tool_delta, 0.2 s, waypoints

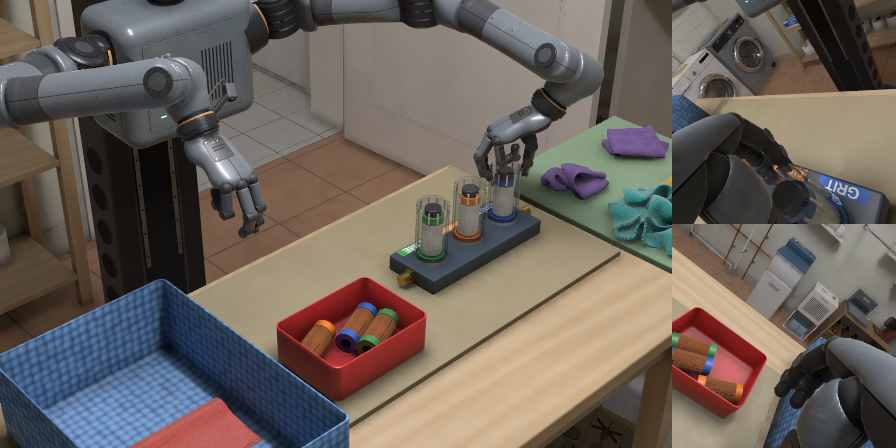R -157 912 1441, 0 100 0, 65 0 -76, 48, tips 17 14 124, 26 79 125, 6 79 125, -13 40 66. L 301 1013 1759, 0 100 0, 100 0 8, 49, tips 17 -14 124, 26 -79 125, 6 -79 125, -13 -42 57. Base. Camera 1990, 0 54 84, 100 1 0

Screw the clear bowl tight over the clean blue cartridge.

R500500500500500500499t500500500i500500500m500500500r500500499 L500500500501500517485t503461489i498522495m500521494r500500500 B500500500
